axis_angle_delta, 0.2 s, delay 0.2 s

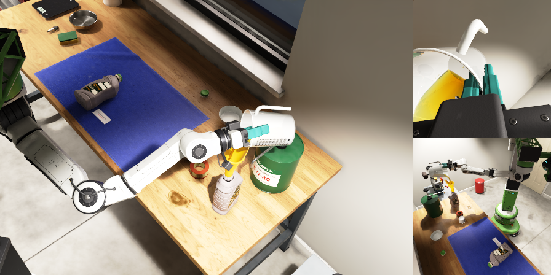R 326 -781 511, 42 -91 0, -70 -32 64, 9. Camera -526 -581 1496, 63 -2 -78, 5 -100 7

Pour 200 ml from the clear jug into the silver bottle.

position: -0.1 0.3 0.0; rotation: -0.96 -0.27 -0.01 2.5; gripper: 0.6
